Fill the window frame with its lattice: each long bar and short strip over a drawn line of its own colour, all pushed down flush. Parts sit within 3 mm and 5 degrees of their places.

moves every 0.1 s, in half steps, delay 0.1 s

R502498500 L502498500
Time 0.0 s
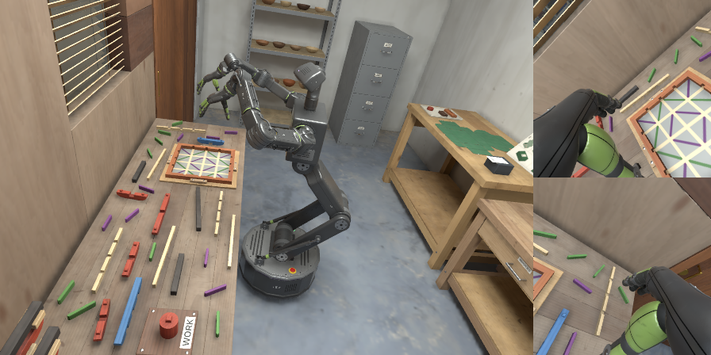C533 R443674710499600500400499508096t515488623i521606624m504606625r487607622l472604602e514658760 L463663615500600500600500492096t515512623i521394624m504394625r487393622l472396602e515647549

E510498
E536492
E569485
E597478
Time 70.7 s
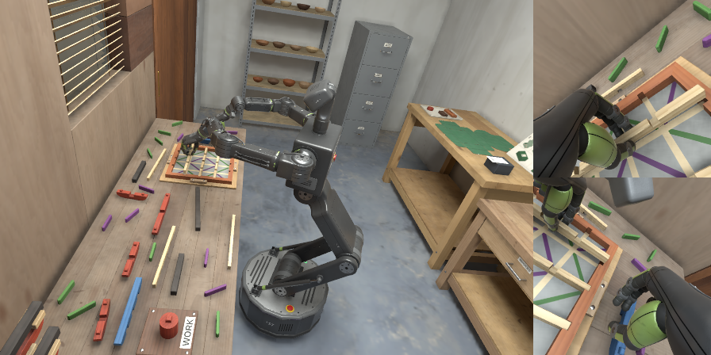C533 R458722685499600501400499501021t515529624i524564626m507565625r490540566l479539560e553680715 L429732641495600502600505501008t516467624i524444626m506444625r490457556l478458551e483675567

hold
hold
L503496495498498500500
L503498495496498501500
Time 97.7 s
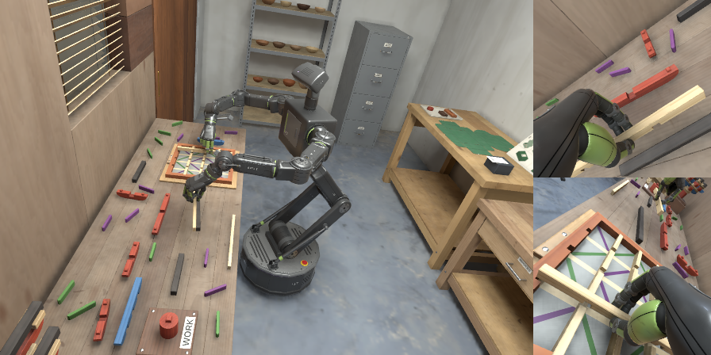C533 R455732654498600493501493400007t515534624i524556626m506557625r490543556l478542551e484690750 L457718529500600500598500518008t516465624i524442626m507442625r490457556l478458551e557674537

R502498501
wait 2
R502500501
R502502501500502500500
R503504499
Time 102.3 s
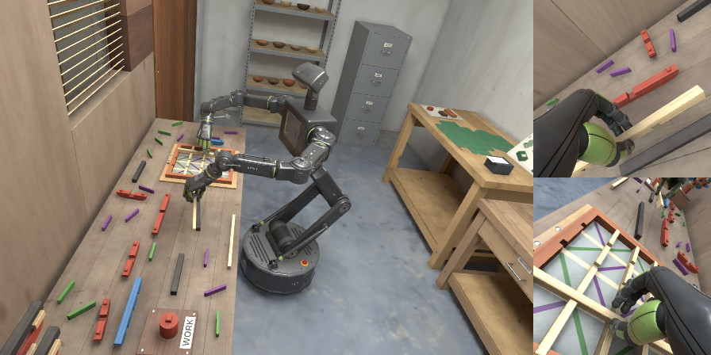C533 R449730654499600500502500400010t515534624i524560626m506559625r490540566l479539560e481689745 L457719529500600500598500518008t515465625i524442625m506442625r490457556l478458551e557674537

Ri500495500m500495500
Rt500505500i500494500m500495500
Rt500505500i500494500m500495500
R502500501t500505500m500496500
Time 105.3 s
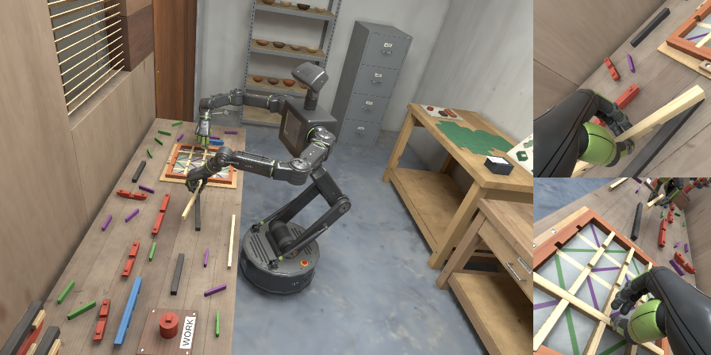C533 R449723655499600500502500400015t515532624i524562625m507562625r490541563l479540557e480686745 L457718548499600499598500481008t515465625i524442625m506442625r490457556l478458551e555676538

Rt500497500r500500502 L498500569500538500500e478500511
L500500570500538500500
Rr500499501l500499501 L500498570500538500500
Rr500499501 L501498568500538500500
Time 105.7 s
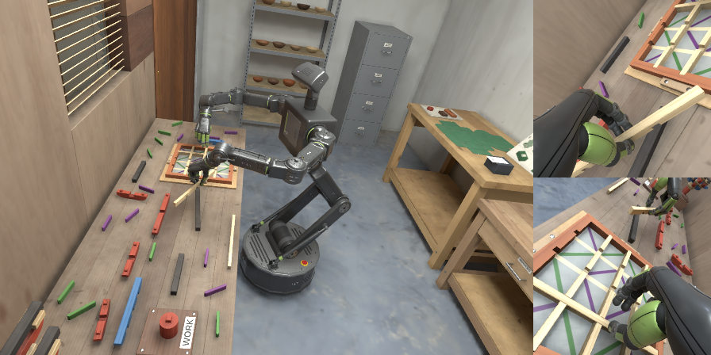C533 R448722655499600500503500400020t515529624i524564625m507565625r490541565l478540559e480685744 L456719563500600499589500454008t515465625i524442625m506442625r490457556l478458551e551677541

L501498568500538500500t501490497i500504499
Rl501500500 L502498566500538500500
Rr500500501 L501498568500538500500
L501498568502538501500
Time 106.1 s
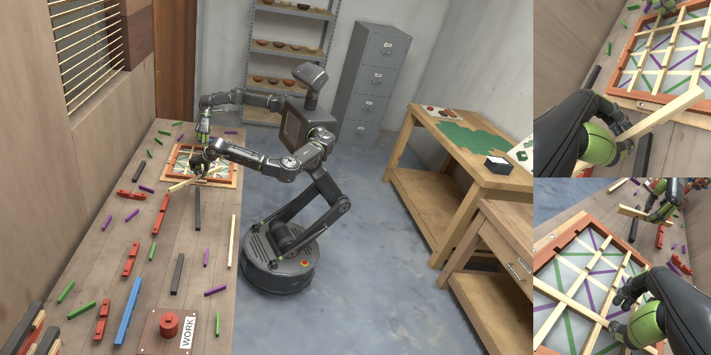C533 R448722655499600500503500400020t515529624i524564625m507565625r490540566l479539560e480686744 L455719579499600499569500428008t515465625i525442626m506442625r490457556l478458551e544679545

L501498568502538501500
L500500565499538502500e463502532
L499498567499538502500e461498536
L501498568500536500500e459500540
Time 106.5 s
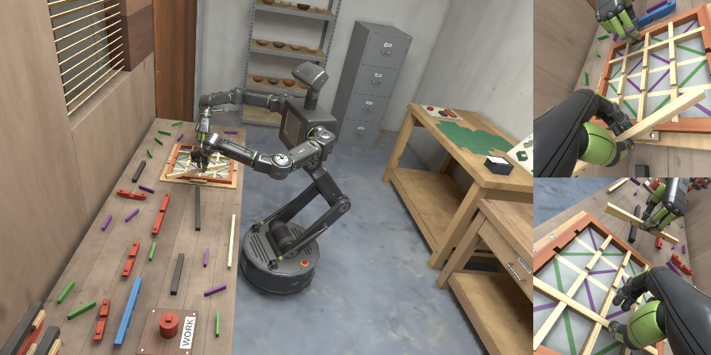C533 R448722655499600500503500400020t515529624i524564625m507565625r490540566l479539560e480685744 L455719592498600499549500413008t515465625i525442626m506442625r490457556l478458551e536679552

L502500566500536500500e460504542
L502496566502538501500e457502548
L502500566502538501500
L501508564499536502500
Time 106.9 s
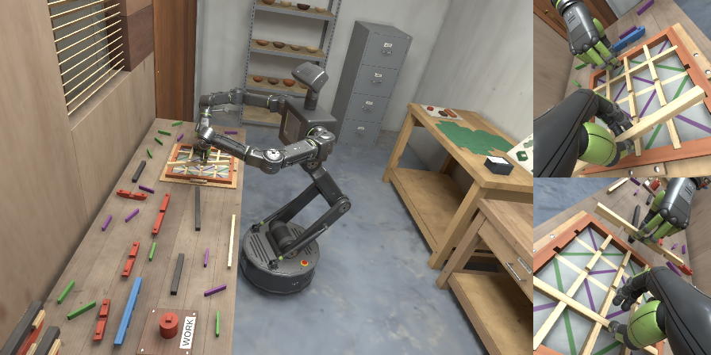C533 R448722655499600500503500400020t515529624i524564625m507565625r490540566l479539560e480685744 L454719607498600500523501403008t515465625i525442626m506442625r490457556l478458551e528680561

L502518557499532502500
L502532544500524500500
L501542528500516500500
L503530511
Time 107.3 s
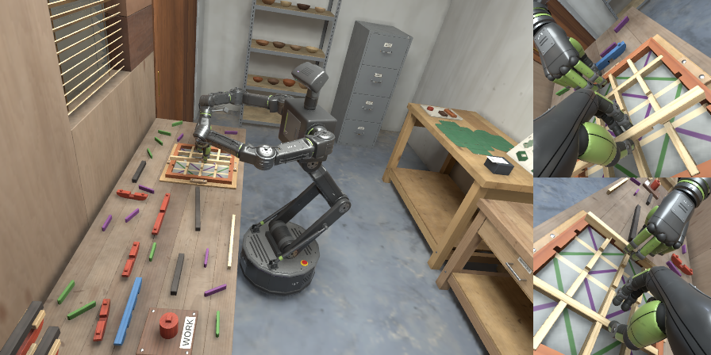C533 R448722655499600500503500400020t515529624i524564625m507565625r490540566l479539560e480686744 L454726617498600500504500400008t515465625i525442626m506442625r490457556l478458551e523683570

hold
L504498497502500501500
L503498499
hold
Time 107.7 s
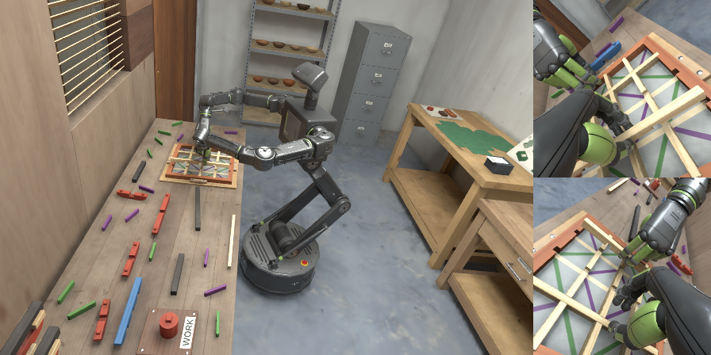C533 R448722655499600500503500400020t515529624i524564625m507565625r490540566l479539560e480686744 L454728617498600500503500400008t515465625i525442626m506442625r490457556l478458551e523684570

hold
hold
R504498497
L504496497
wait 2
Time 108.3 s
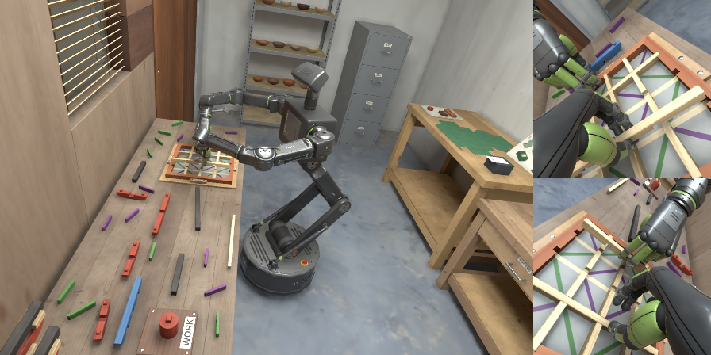C533 R448722655499600500503500400020t515529624i524564625m507565625r490540566l479539560e480686744 L454728617498600500503500400008t515465625i525442626m506442625r490457556l478458551e523684570

hold
L509508500499498502500
L512518502
L512520499499498502500
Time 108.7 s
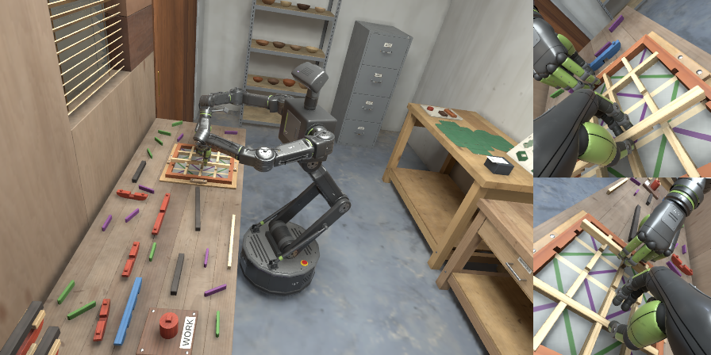C533 R448722655499600500503500400020t515529624i524564625m507565625r490540566l479539560e480686744 L455730617497600500504500400008t515465625i525442626m506442625r490457556l478458551e524686569

L509516500499498502500
L506510501t502490497i498505498
hold
hold
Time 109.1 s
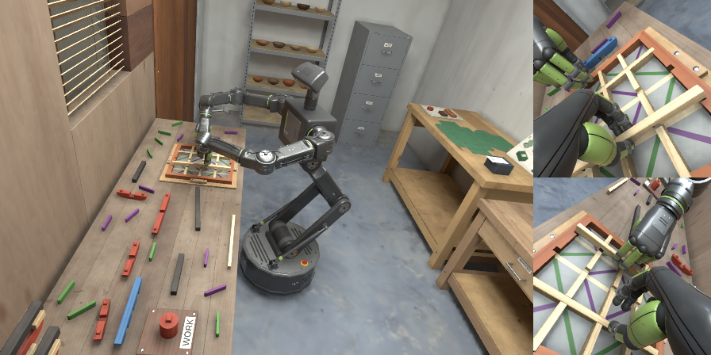C533 R448722655499600500503500400020t515529624i524564625m507565625r490540566l479539560e480686744 L456733617497600499505499400008t515465625i524442625m506442625r490457556l478458551e525687568

hold
L503496499500502500500
L503498499500504500500
L503500499
L501502498e495494504
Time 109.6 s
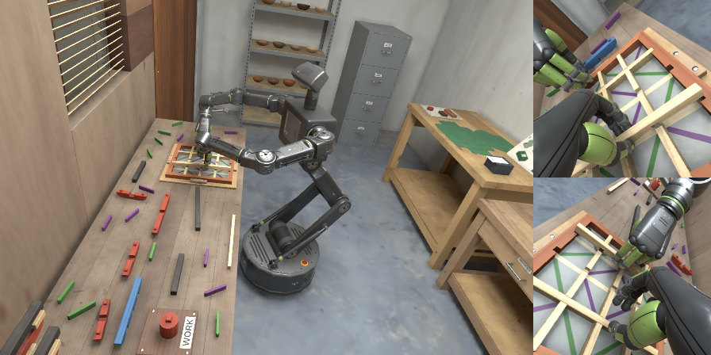C533 R448722655499600500503500400020t515529624i524564625m507565625r490540566l479539560e480686744 L456733617497600499503499400008t515465625i524442625m506442625r490457556l478458551e524687568

L503502499
L503502499
hold
L503502499
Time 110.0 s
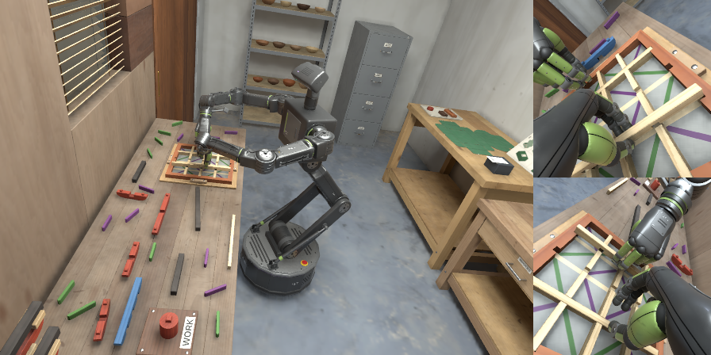C533 R448722655499600500503500400020t515529624i524564625m507565625r490540566l479539560e480686744 L456734617497600499503499400008t516465625i524442625m506442625r490457556l478458551e524687568

hold
hold
L503496499
L503492499
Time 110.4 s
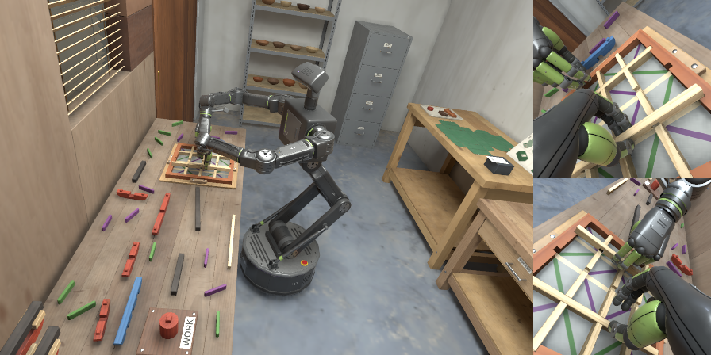C533 R448722655499600500503500400020t515529624i524564625m507565625r490540566l479539560e480686744 L456734617497600499503499400008t515465625i524442625m506442625r490457556l478458551e524687568

L504492500499502502500
L504492500500502504500
hold
Lt500490497
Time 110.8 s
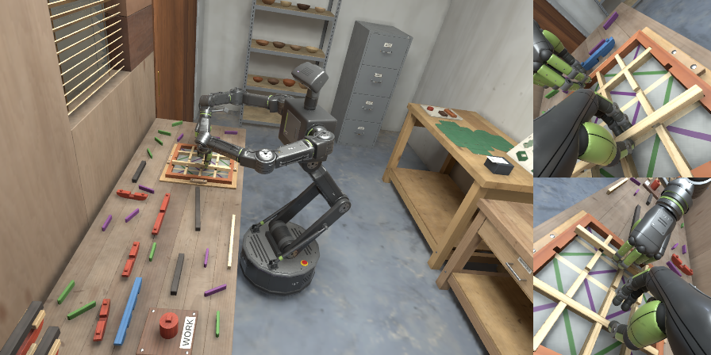C533 R448722655499600500503500400020t515529624i524564625m507565625r490540566l479539560e480686744 L456733617495600499502499400008t516465625i524442625m506442625r490457556l478458551e525686568

hold
hold
L503502499499500497500
L503504499497500496500
L503502499497500496500
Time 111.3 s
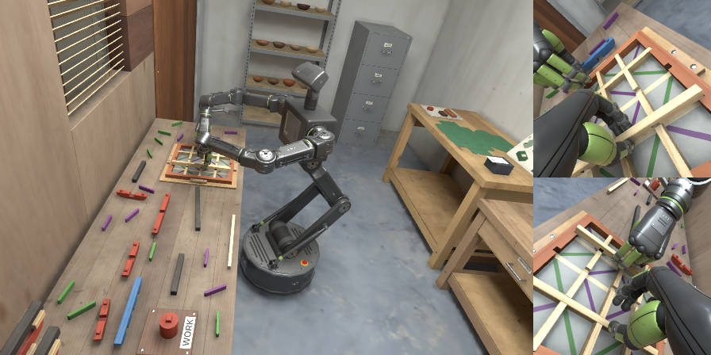C533 R448722655499600500503500400020t515529624i524564625m507565625r490540566l479539560e480686744 L456734617497600498502498400008t515465625i524442625m506442625r490457556l478458551e524687568

L503500499499500497500
hold
L503500499501500498500
L503502499
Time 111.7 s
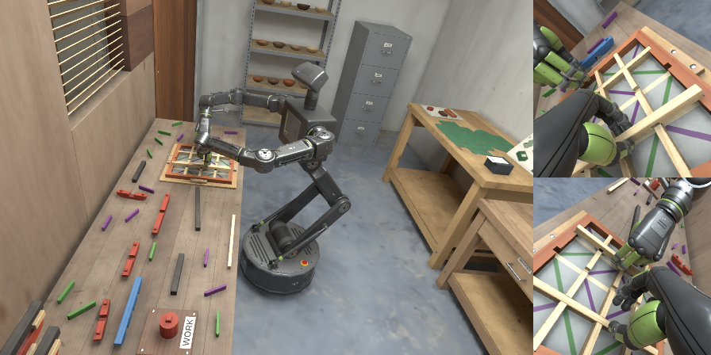C533 R448722655499600500503500400020t515529624i524564625m507565625r490540566l479539560e480686744 L456734617499600498502498400008t515465625i524442625m506442625r490457556l478458551e524687569

L503504499
hold
hold
hold
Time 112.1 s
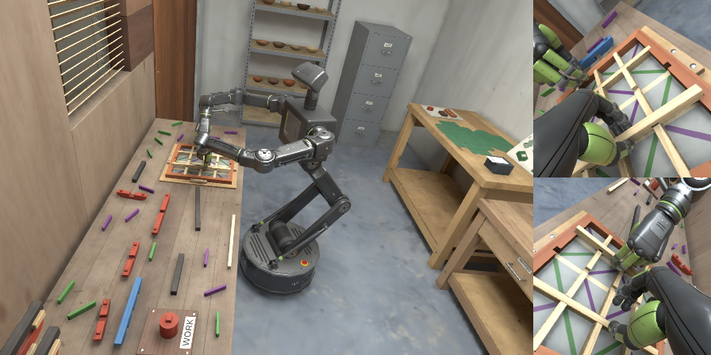C533 R448722655499600500503500400020t515529624i524564625m507565625r490540566l479539560e480686744 L456735617499600498502498400008t515465625i524442625m506442625r490457556l478458551e523687570

L503498499
L503500499
L503502499
L503502499
L503502499
L503504499
hold
Li500504499
hold
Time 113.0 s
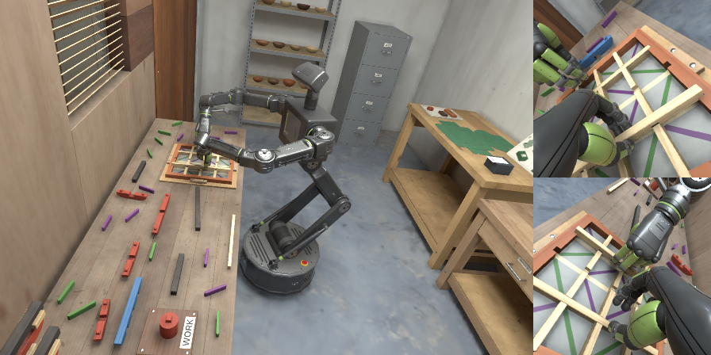C533 R448722655499600500503500400020t515529624i524564625m507565625r490540566l479539560e480686744 L456735617499600498502498400008t515465625i524442625m506442625r490457556l478458551e523687570

hold
Lt500495499i499502500m500502499
L503498499t499500500i499500500m500501500
L503496499t500502500i500498500m500498500
L504492497t500504500i500496500m500496500
L504484497t500505500i500494500m500494500r500501502l500501501
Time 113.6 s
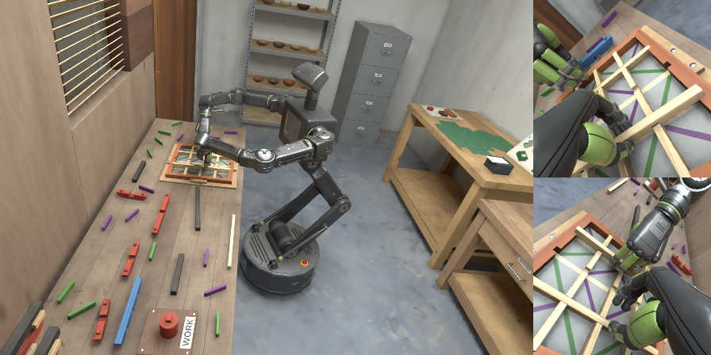C533 R448722655499600500503500400020t515529624i524564625m507565625r490540566l479539560e480686744 L456735617499600498502498400013t515467625i524440626m506440625r490457556l478458551e523687570

L501476498i500496499m500496500r500503503l501502505
L491478500r500502506l500501503
L478484500500498500500t500492499i500506500m501504500r500501508l501502507
L473488500t500492499i500504500
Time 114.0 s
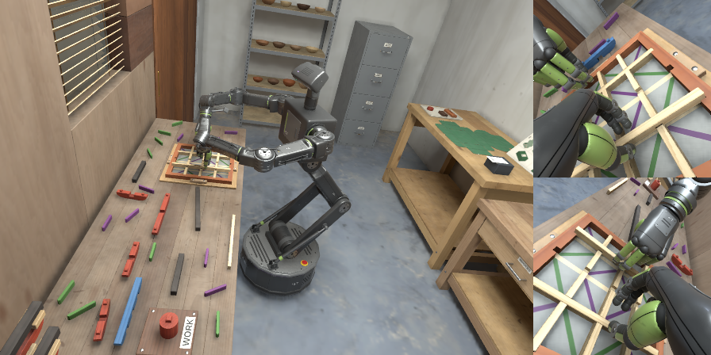C533 R448722655499600500503500400020t515529624i524564625m507565625r490540566l479539560e480686744 L453731617499600498503498400018t515469625i524437625m506437625r490460562l478460556e522685572

L476488499502498501500i500505500m500505500
L488492498502498501500t500496500i500505500m500505500
Lt500497500m500505500
Lt500497500i500505500m500505500
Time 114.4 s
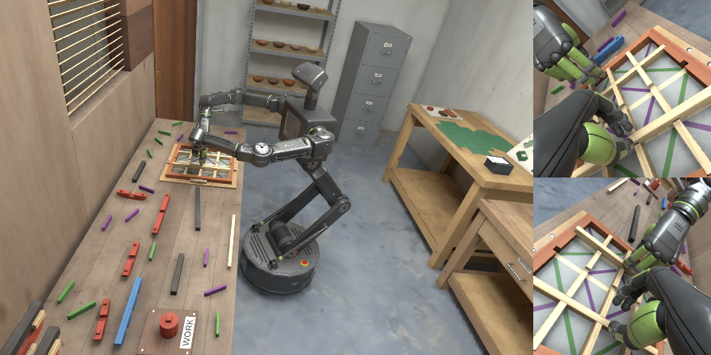C533 R448722655499600500502500400020t515529624i524564625m507565625r490540566l479539560e480686744 L449730617499600499504499400005t515462624i524443626m506443625r490460566l479461560e520684576

Lt500496500i500506500m500505500
Lm500505500
L503502499t501500500i499502500m500501500
L503510499t501495498i499504498m500503498r500500499l500500499
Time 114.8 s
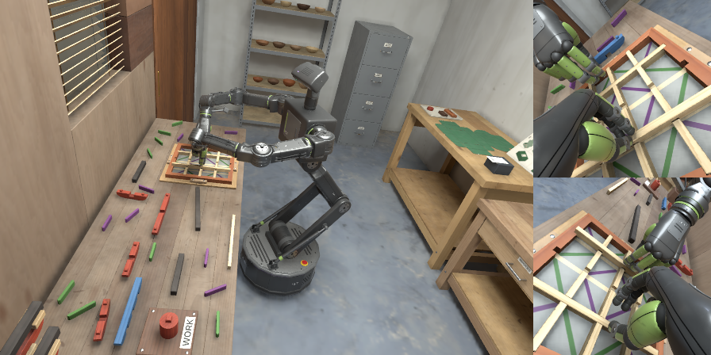C533 R448722655499600500503500400020t515529624i524564625m507565625r490540566l479539560e480686744 L449730617499600499504499400000t515459624i524449626m507448626r490460566l479461560e520684576

L504518500t501490497i498506498m499505498r500500497l500500497
L504520500i499505498m499505498l501500497
L504522497t500496499i499502499m500502499r500500497l501499497
L502526496r500500497l501499498
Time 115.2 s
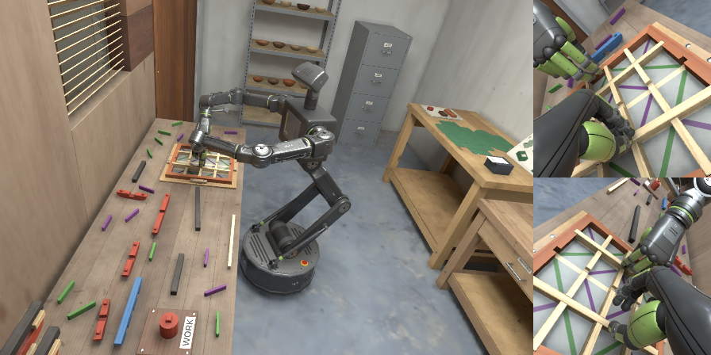C533 R448722655499600500503500400020t515529624i524564625m507565625r490540566l479539560e480686744 L449733617498600499504499400000t515458624i524450625m506451624r490460563l479461557e520686577

L502532496t501493498i499503499m500502500l500499498
L502530496r500499498
L502534496l500499499
Lr500499499l500499499
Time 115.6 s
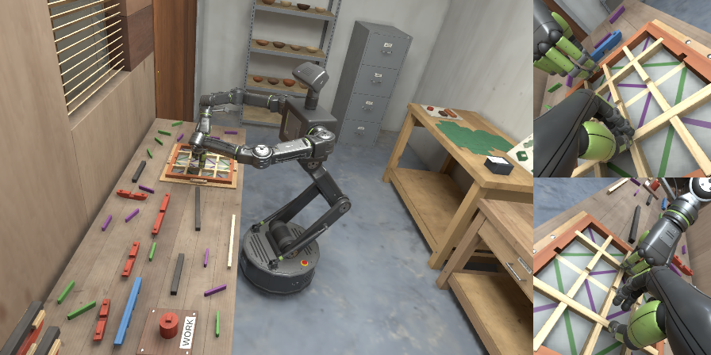C533 R449722655499600500503500400020t515529624i524564625m507565625r490540566l479539560e480686744 L449734617498600499504500400000t515458624i524449626m506450624r490459560l479460554e519687578

Lr500499499
hold
L505534496499500497500
hold
hold
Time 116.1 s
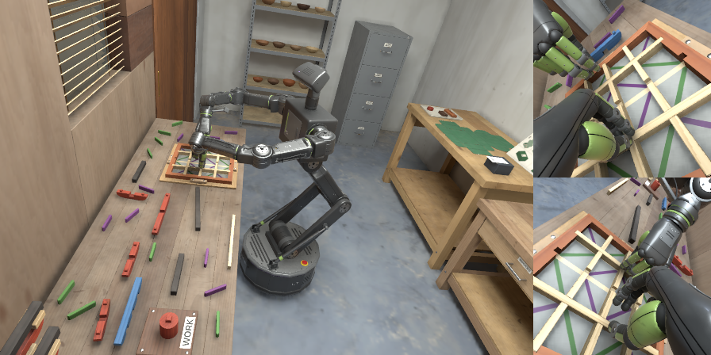C533 R449722655499600500503500400020t515529624i524564625m507565625r490540566l479539560e480686744 L449734617498600499504499400000t515458624i524449626m506451624r490458559l479459554e519687578

R485498528500520500500 L504512497
R469500559500540500500 L504486493t500494498m500502499e501486494
R463500580500552500500 L508460484499496497500t500499499i500500499m500498500r500500501l501501501
R464496587500556500500e537480562 L517438471500488500500t500507500i501492501m500491500r500501504l500500502
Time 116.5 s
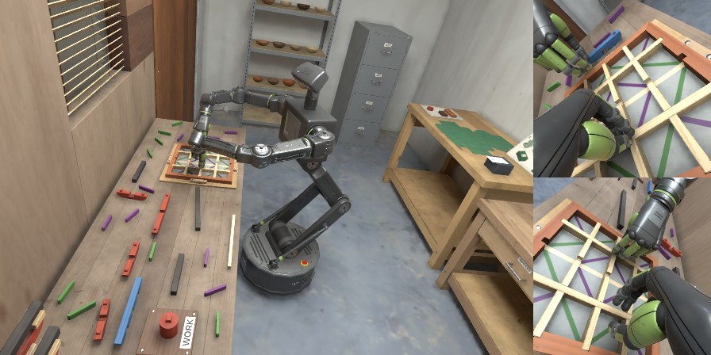C533 R441723668499600500473500404020t515529624i524565625m507565625r490540566l479539560e485685753 L450729615500600498506498400000t515458624i524449625m506449625r490459560l479460554e520684576

R463494589502558501500 L535446437502474501500t500513500i500491499m500487500r499500504l501502504
R462496586502558501500 L545464404502462501500i500487501m500488501r499500504
R459500587500558500500 L551484385500454500500i500492500r500500502l500501503e582498394
R456500588500558500500 L553494381500452500500r500500502e591496403
